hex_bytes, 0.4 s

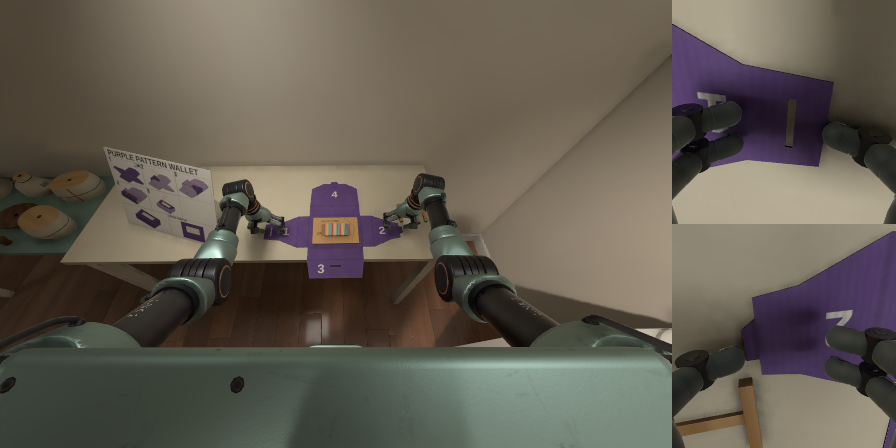R 235 738 465, -19 98 0, -98 -19 -2, 53, tips 0 -35 133, 12 35 135, -12 35 135. L -255 755 457, 19 98 0, -98 19 -2, 52, tips 0 34 133, 12 -35 135, -12 -35 135. Base. Head 0 57. Camera 765, 0 84 54, 100 0 0

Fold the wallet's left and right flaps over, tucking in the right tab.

8047DE8BD80080080092380080080080080080080080080080080080080080080091D8008167FE800800800800800800800800800800800
